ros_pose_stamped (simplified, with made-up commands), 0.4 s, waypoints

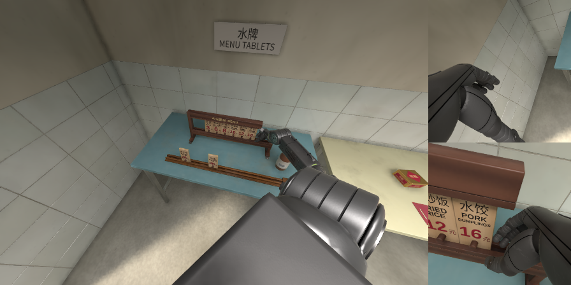R 419 -617 117, 46 23 -86, 44 -90 -1, 23, tips 13 22 105, 17 57 106, 3 57 106, -11 58 102, -23 59 92. L 434 249 591, 0 0 -100, -100 0 0, 81, tips 13 10 103, 18 -89 104, 3 -90 105, -11 -90 102, -24 -88 86. Base. Head -39 47. Camera 114 -50 718, 53 -43 -73, -62 -78 0
right_pose: {position: {x: 0.4190, y: -0.6174, z: 0.1167}, orientation: {x: -0.939, y: -0.217, z: -0.261, w: 0.064}}
right_gripper: {position: 0.0226}
right_thumb: {thumb_x: 0.0126, thumb_y: 0.0218, thumb_z: 0.1046}
right_index: {index_x: 0.0171, index_y: 0.0569, index_z: 0.1057}
right_middle: {middle_x: 0.0031, middle_y: 0.0571, middle_z: 0.1057}
right_ring: {ring_x: -0.0106, ring_y: 0.0577, ring_z: 0.1019}
right_little: {little_x: -0.0230, little_y: 0.0591, little_z: 0.0916}
left_pose: {position: {x: 0.4337, y: 0.2488, z: 0.5913}, orientation: {x: 0.708, y: -0.707, z: -0.001, w: 0.001}}
left_gripper: {position: 0.0806}
left_thumb: {thumb_x: 0.0126, thumb_y: 0.0103, thumb_z: 0.1033}
left_index: {index_x: 0.0177, index_y: -0.0890, index_z: 0.1043}
left_middle: {middle_x: 0.0033, middle_y: -0.0895, middle_z: 0.1052}
left_ring: {ring_x: -0.0106, ring_y: -0.0901, ring_z: 0.1021}
left_little: {little_x: -0.0237, little_y: -0.0879, little_z: 0.0857}
base: {forward: 0.0000, left: 0.0000, turn_left: 0.000}
head: {pan: -0.673, tilt: 0.819}

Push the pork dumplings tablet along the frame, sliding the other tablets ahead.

right_pose: {position: {x: 0.4182, y: -0.6144, z: 0.1193}, orientation: {x: -0.936, y: -0.218, z: -0.269, w: 0.065}}
right_gripper: {position: 0.0225}
right_thumb: {thumb_x: 0.0125, thumb_y: 0.0214, thumb_z: 0.1046}
right_index: {index_x: 0.0172, index_y: 0.0572, index_z: 0.1057}
right_middle: {middle_x: 0.0031, middle_y: 0.0572, middle_z: 0.1056}
right_ring: {ring_x: -0.0106, ring_y: 0.0574, ring_z: 0.1019}
right_little: {little_x: -0.0229, little_y: 0.0593, little_z: 0.0916}
left_pose: {position: {x: 0.4335, y: 0.2489, z: 0.5913}, orientation: {x: 0.707, y: -0.707, z: 0.000, w: 0.000}}
